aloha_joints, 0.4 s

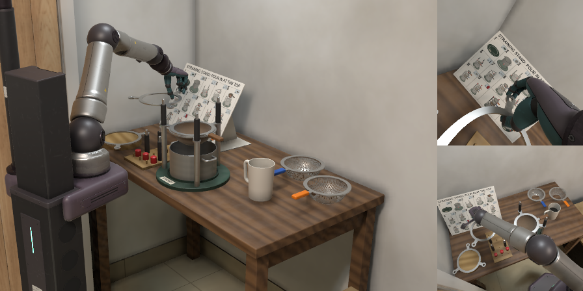R joints -31 47 -18 65 -12 27 33, 748 222 217, 17 -2 -99, 99 -1 17, 43, tips 14 18 124, 24 76 125, 6 76 125, -10 43 56, -22 42 51. Torso joints 609. Base. Camera -1103 -1334 937, 75 55 -36, 59 -81 1
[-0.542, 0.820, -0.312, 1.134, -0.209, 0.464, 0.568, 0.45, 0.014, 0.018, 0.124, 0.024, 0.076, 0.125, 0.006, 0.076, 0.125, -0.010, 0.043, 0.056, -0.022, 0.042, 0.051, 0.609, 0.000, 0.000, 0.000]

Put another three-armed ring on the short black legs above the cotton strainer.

[-0.433, 0.655, -0.322, 1.267, -0.193, 0.494, 0.503, 0.29, 0.016, 0.043, 0.118, 0.022, 0.063, 0.123, 0.006, 0.063, 0.121, -0.011, 0.042, 0.056, -0.022, 0.042, 0.051, 0.609, 0.000, 0.000, 0.000]
